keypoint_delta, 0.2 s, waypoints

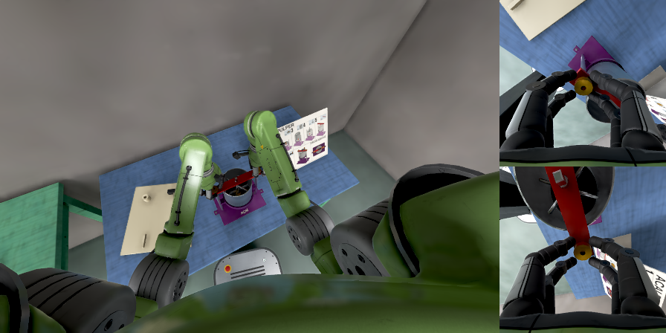R 31 627 357, 0 100 0, -23 0 97, 18, tips 19 -17 147, 18 17 147, -18 17 146, -18 -18 147. L -139 628 272, 0 100 0, 39 0 92, 18, tips 19 18 146, 18 -17 146, -18 -18 147, -18 17 147. Base. Camera 895, 0 86 51, 100 0 0

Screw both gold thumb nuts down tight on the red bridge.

R500501500514499512486499488t500500500i500499500m500499500r500501500 L501500500481499498518499501t500499500i500500500m500501500r500499500
